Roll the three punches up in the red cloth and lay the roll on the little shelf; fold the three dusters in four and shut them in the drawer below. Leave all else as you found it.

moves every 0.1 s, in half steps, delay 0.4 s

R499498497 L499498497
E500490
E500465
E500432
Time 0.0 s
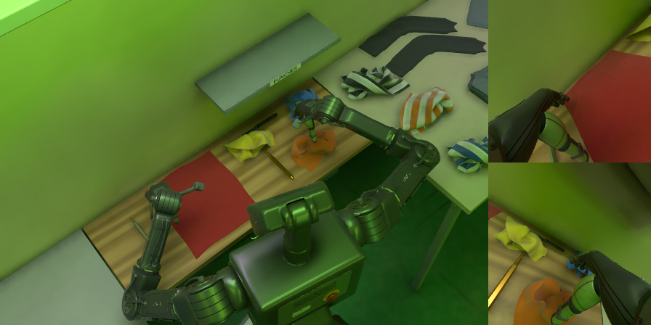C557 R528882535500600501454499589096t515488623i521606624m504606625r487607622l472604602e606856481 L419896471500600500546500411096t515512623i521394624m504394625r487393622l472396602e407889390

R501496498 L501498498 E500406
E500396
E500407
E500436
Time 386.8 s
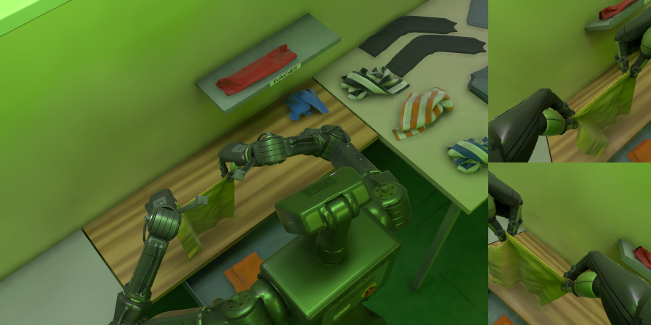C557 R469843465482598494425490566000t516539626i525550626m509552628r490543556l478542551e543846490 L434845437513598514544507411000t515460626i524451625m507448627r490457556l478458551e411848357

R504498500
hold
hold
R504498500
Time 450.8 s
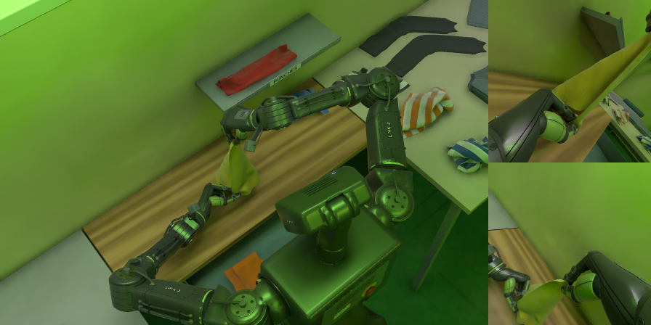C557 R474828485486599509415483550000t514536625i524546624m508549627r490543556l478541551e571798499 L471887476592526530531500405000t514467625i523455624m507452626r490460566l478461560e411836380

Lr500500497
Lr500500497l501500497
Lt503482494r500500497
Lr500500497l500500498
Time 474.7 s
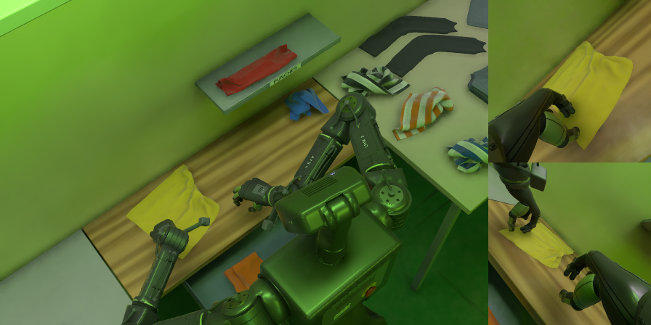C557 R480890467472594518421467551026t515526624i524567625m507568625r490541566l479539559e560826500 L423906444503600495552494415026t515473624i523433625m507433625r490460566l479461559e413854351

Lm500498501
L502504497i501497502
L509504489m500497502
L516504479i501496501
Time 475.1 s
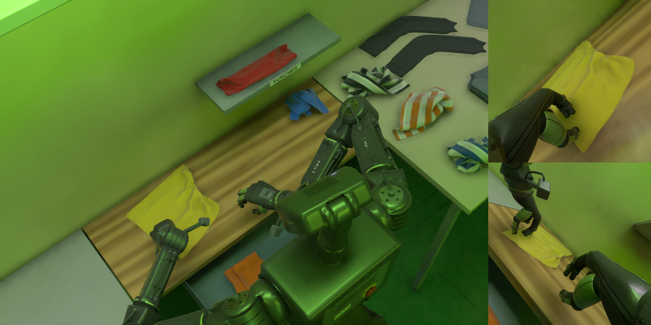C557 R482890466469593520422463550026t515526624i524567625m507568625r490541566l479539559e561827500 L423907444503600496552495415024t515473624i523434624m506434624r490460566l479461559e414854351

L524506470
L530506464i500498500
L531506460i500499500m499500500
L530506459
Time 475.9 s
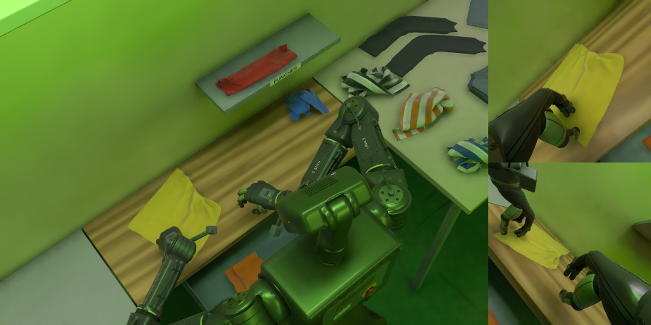C557 R482890466469593520422463550026t515526624i524567625m507568625r490541566l479539559e561827500 L430906436503600497552496415028t515473624i524431626m506431626r490460566l479461559e414854345

L519506474i500502500m500501500
L516506479
L511506485
Li500502499
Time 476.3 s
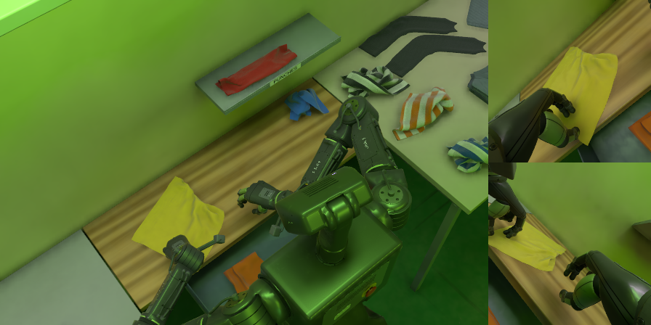C557 R482890466469593520422463550026t515526624i524567625m507568625r490541566l479539559e561827500 L435906430503600497552496415027t515473624i524431626m506432626r490460566l479461559e415854340

hold
hold
Lm501500500
R500500491502500501500t500493500i500507500m500507500 L500492496502498497500t500507500i500492500m501492500
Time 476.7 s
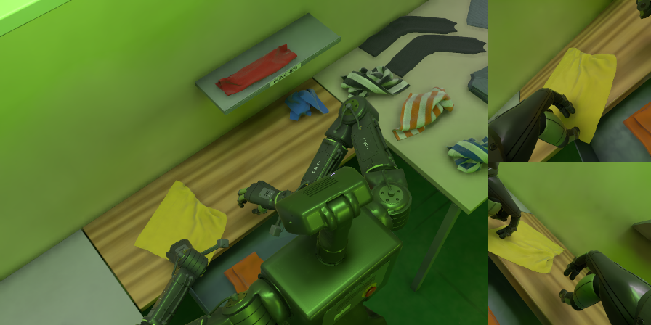C557 R482890466469593520422463550026t515526624i524567625m507568625r490541566l479539559e561827500 L437907427503600496552496415025t515473624i524433625m506433625r490460566l479461559e415854339

R497502477504500505500e477516496 L497472494508498493500i500490500m501490500
R492506461506500510500e460532489 L490452494516498488500i500493500m500492500
R489510450508500514500e449548480 L484440496519498483500m499498500
R487512447510500515500e445554476 L481444496521494480500i500501500m499501500
R485514446510500515500e443556470 L480452498522490478500
R482514446509500517500e452564464 L478460499522488478500
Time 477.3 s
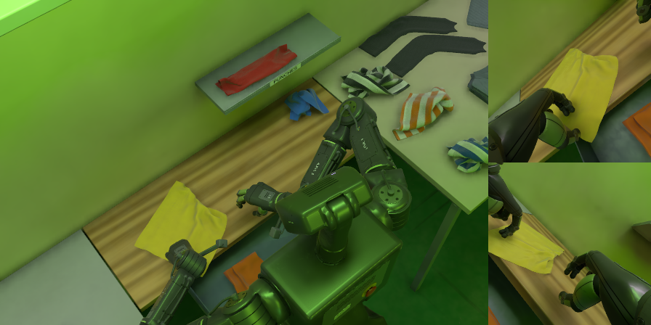C557 R481890463467592522422460549038t515520624i524573625m507574625r490541566l479539559e557831499 L436903427506600501553497415039t515479624i524426625m507425625r490460566l479461559e414850334

R482514446509500517500e465572460 L475462500521488480500
R481512448509500517500e476576457 L475464500519488479500
R480512450510500515500e483574453 L476466502520488477500
R479514452508500514500e486568451 L473470503520488477500
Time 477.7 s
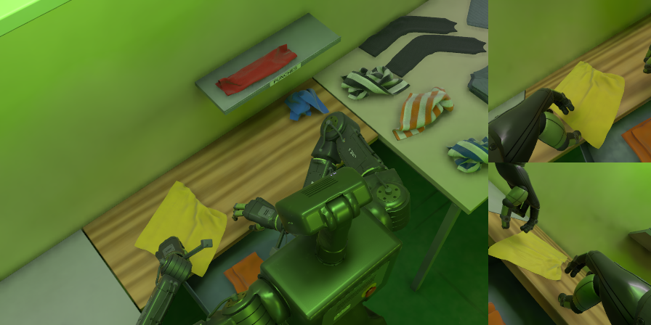C557 R477893452457586528427449546040t515519624i524574625m507574625r490541566l479539559e545843492 L432892427521596516557502418040t515480624i524426625m506425625r490460566l479461559e414840325

R476514452508500514500e489562450 L470472504521488480500
R474514453508500514500e490558448 L469476503521486480500
R474514453507500513500e493554448 L469478503519486479500
R473514455506500510500e494550449 L466482504519488479500
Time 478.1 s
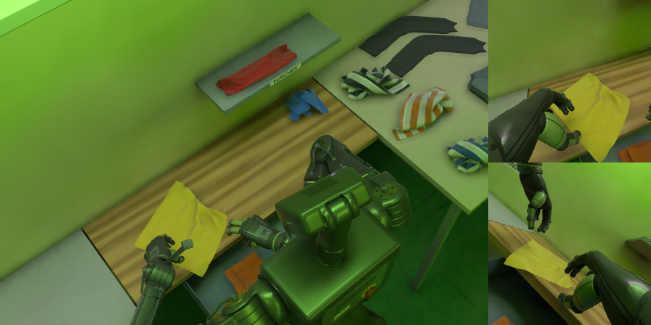C557 R472896441448578534434438542040t515519624i524574625m507574625r490541566l479539559e541859483 L427885428534588533565504424040t515480624i524426625m506425625r490460566l479461559e415832318

R472516457506500510500e495548447 L464486507519488479500
R471516458504500509500e497544448 L465490505519488479500
R473512462504498509500e502538451 L468494505517490482500
R480510470503498506500e505530459 L472496505515492486500
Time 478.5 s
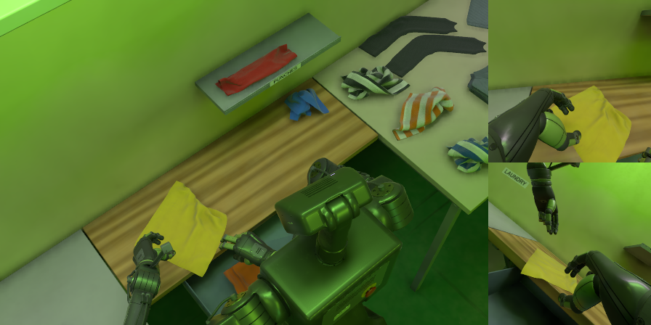C557 R466899432441572538439430538040t515519624i524574625m507574625r490541566l479539559e539870471 L420880429543576548572503431040t515481624i524426625m506425625r490460566l479461559e416828315

R484508480503500506500e503522467 L480496507510492490500
R489504487e501512478 L488498505506494494500
Re499504490 L496498503504498497500
hold
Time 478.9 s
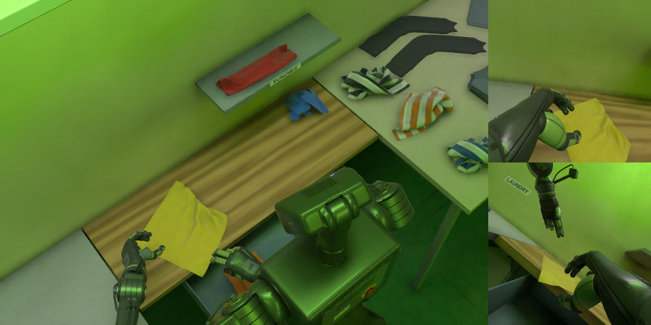C557 R459902423437566540444425535040t515519624i524574625m507574625r490541566l479539559e540879461 L412878431549562561578501437040t515481624i524426625m506425625r490460566l479461559e416828314

hold
R503498499
R501502498
R495510497e504510489
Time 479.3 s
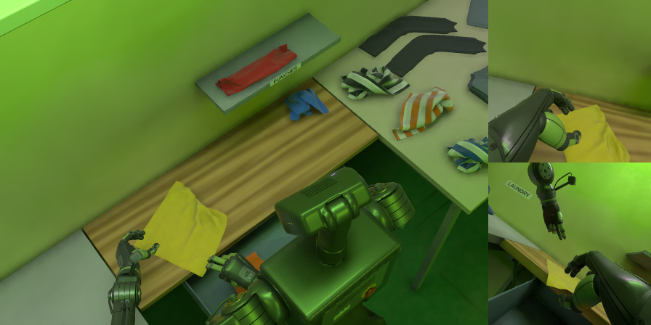C557 R457904421436565541445424534040t515519624i524574625m507574625r490541566l479539559e540880458 L409877432550557565580500439040t515481624i524426625m506425625r490460566l479461559e416828315

R488518498e511516481
R484522500e507514479
R481518501
R479512504
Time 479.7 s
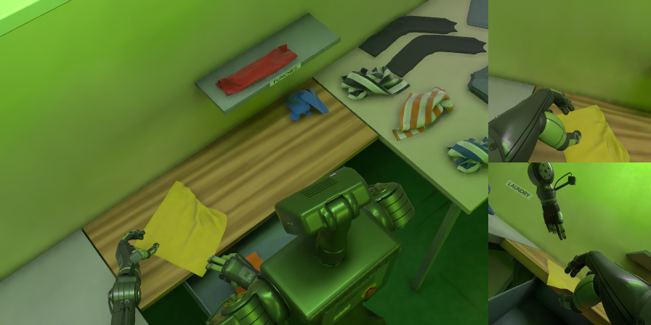C557 R456905421436565541445424535040t515519624i524574625m507574625r490541566l479539559e540881457 L409877432550557565580500439040t515481624i524426625m506425625r490460566l479461559e416828315

R476506510
R475504516
R476500519
R480496516
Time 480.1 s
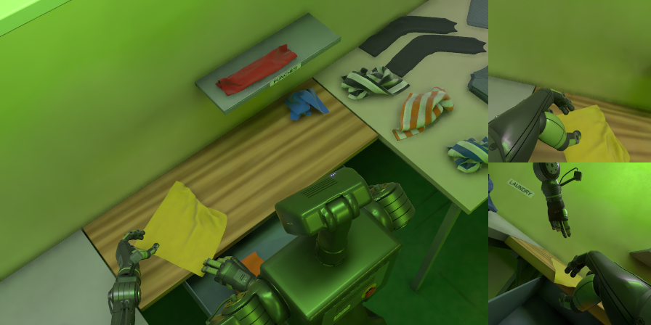C557 R452909421436565541445424534040t515519624i524574625m507574625r490541566l479539559e540883454 L409877432550557565580501439040t515481624i524426625m506425625r490460566l479461559e416828315

R485494514
R490494510
R496496507
hold
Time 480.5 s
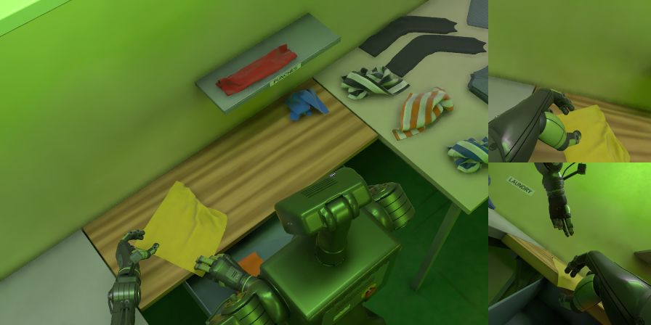C557 R446909424436565541445424535040t515519624i524574625m507574625r490541566l479539559e538882454 L409877432550557565580500439040t515481624i524426625m506425625r490460566l479461559e416828315

R502498501
hold
hold
R503496499t500506500i500495500m500495500
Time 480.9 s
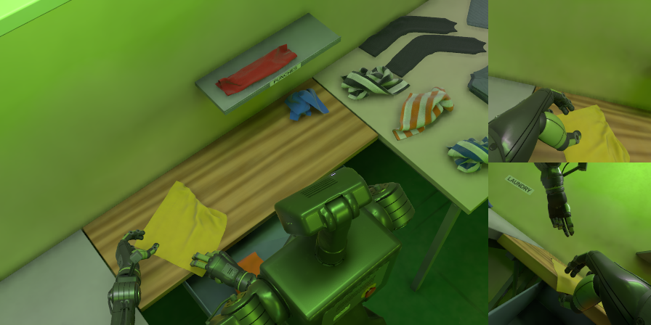C557 R444909426436565541445424535040t515519624i524574625m507574625r490541566l479539559e538881455 L409877432550557565580500439040t515481624i524426625m506425625r490460566l479461559e416828315

R503494499
R504492497i500495500m500495500
R505490498t500504500i500495500m500495500
R505490498t500504500i500495500m500495500
R505492498t500504500i500495500m500495500
R503494499t500504500i500495500m500495500
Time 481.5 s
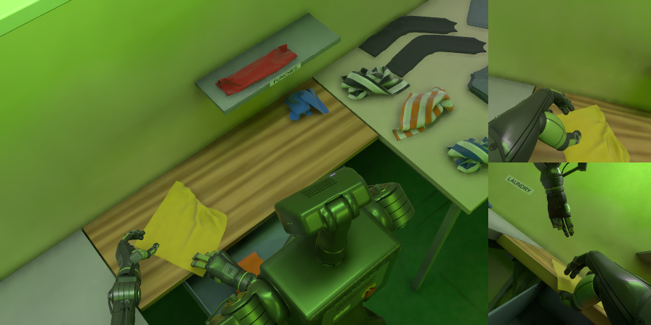C557 R444908426436565541445424535030t515525624i524569625m507570625r490541566l479539559e538881455 L409877432550557565580500439040t515481624i524426625m506425625r490460566l479461559e416828315

R503494499t500504500i500495500m500495500
Rt500504500i499495500m500495500
Rt500505500i499495500m500495500
Rt500505500i500495500m500495500
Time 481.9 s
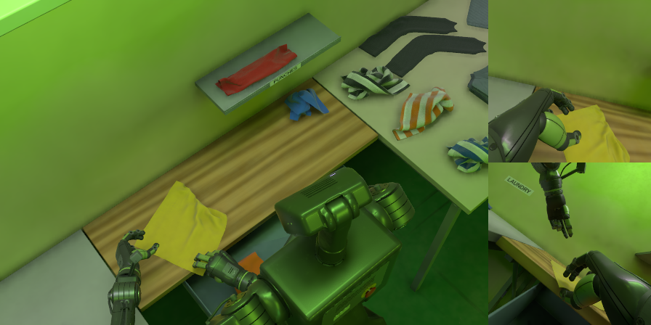C557 R445907426436565541445424535019t515529624i524563625m507563625r490541566l479539559e538881455 L409877432550557565580500439040t515481624i524426625m506425625r490460566l479461559e416828315

Rt500505500i500495500m500495500
Rt500505500i500495500m500494500
Rt500505500i500494500m500494500
Rt500505500i500494500m500494500
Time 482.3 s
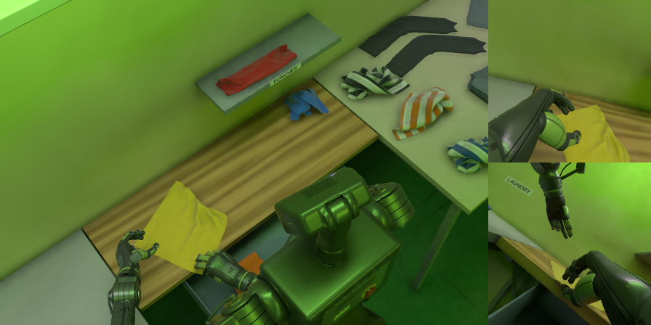C557 R445907425436565541445424535007t515535625i524557626m507557625r490541566l479539559e538881456 L409877432550557565580500439040t515481624i524426625m506425625r490460566l479461559e416828315

Rt500507499i500493498m499494499
Rt500507498i499496499m499496498
Rt500513496i498494498m499493496r500500498l500500499
Rt501519494i496491497m499491495r500500497l501500497
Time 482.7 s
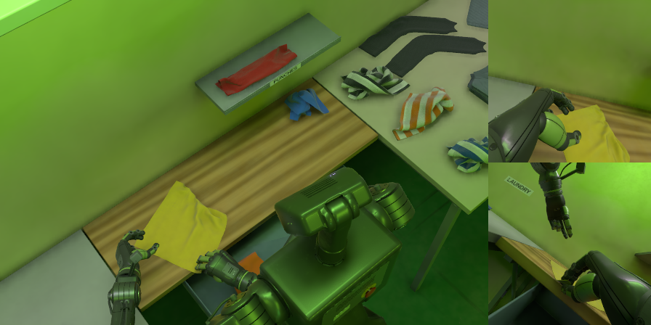C557 R445907425436565541445424535000t515537626i524552626m507552627r490541566l479539559e538881456 L409877432550557565580500439040t515481624i524426625m506425625r490460566l479461559e416828315

Rt502521493m499490495
Rr500500497l501501497
Ri498492497r500500497
Rl500500498
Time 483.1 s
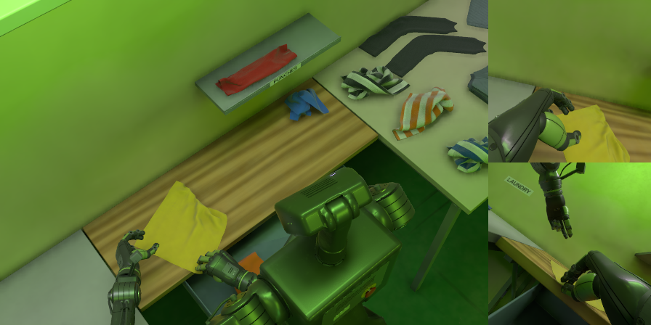C557 R445907425436565541445424535000t515536626i524550626m507551627r490541564l479539558e538881456 L409877432550557565580500439040t515481624i524426625m506425625r490460566l479461559e416828315

R502494501i498492497r500500497l500500498
R502482505497500496500l500500498e491490511
R501466510495500493500r500501497l500501498
R499452513494500490500l500501498
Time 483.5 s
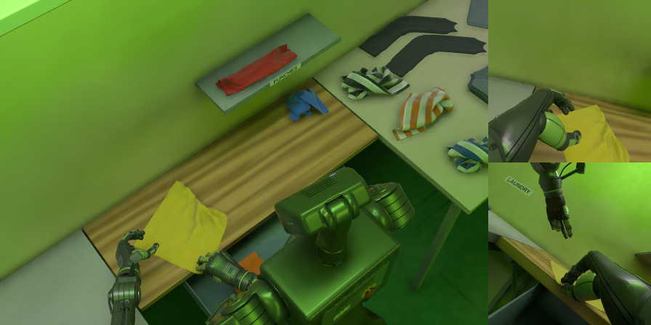C557 R445907425436565541445424535000t515536626i524549625m507552627r490541561l479540555e538881456 L409877432550557565580500439040t515481624i524426625m506425625r490460566l479461559e416828315

R499444518494500490500
R500442521492500489500r499501498l500501499
R502444524492500489500l500501499e491476527
R504444525494500490500r500501499e491474529
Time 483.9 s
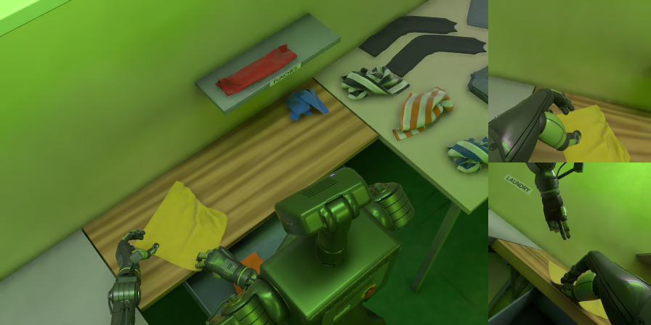C557 R445901427439569539442427537000t515536626i524549625m507552627r490541558l479541552e537879459 L409877432550557565580500439040t515481624i524426625m506425625r490460566l479461559e416828315

R505446528494500490500r500501499e492476526
R507446529494500490500e495476525
R508446530494500490500e495476525
R510448531494500490500e497474526
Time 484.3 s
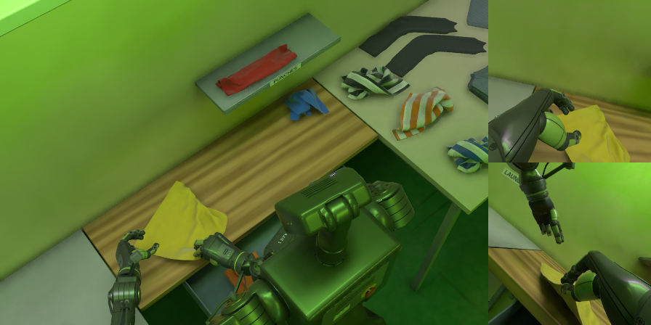C557 R445889432445575535436434540000t515536626i524549625m507552627r490542556l478542551e536874465 L409877432550557565580501439040t515481624i524426625m506425625r490460566l479461559e416828315

R511448534494500490500e497474526
R511448534494500490500e498474524
R513450535494500490500e498474524 L506498501
R513450535494500490500e498472524 L514498503502498497500
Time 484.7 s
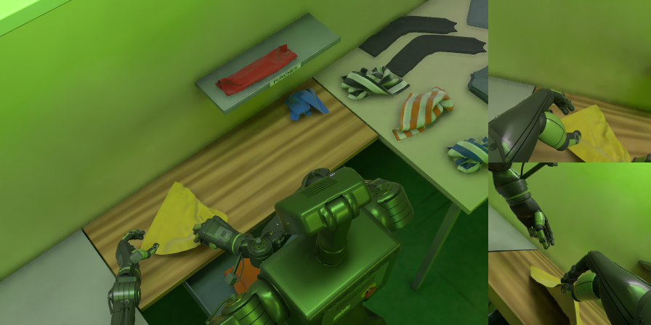C557 R446878438451581531431442543000t515536626i524549625m507551627r490543556l478542551e536869471 L409877432550557565580500439040t515481624i524426625m506425625r490460566l479461559e416828315

R513452535494502490500e499472522 L525500509505496496500
R514452536493502492500i497492497e499470522 L533498514510494494500
R515454534493500492500 L539498517511492492500e514548496
R517454535494500490500 L539500517508492493500
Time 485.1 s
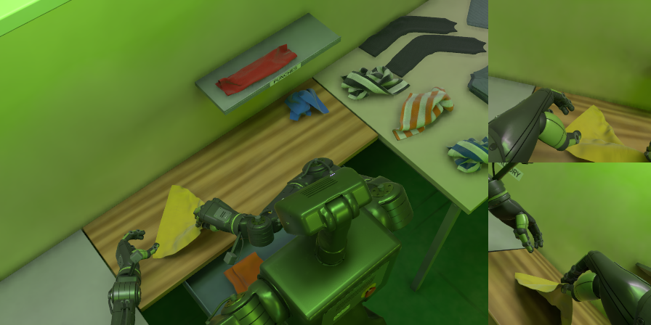C557 R449868445457586527427449545000t515536626i524549625m507551627r490543556l478542551e536863476 L410877432550556566580500440040t515481624i524426625m506425625r490460566l479461559e416829315

R519454536496500491500 L538498519509492496500
R519458536495500493500 L539500517507492495500
R520458539495500493500 L539498517507492495500
R521458540496500491500 L538498519506492497500
